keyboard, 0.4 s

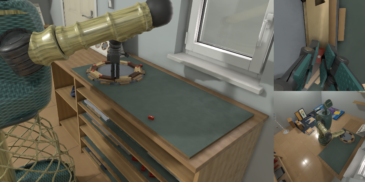R -106 561 1270, 0 100 0, 4 0 -100, 14. Base. Camera 625, 2 46 89, 100 -5 0

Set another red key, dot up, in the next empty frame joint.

> d1 f1 x14
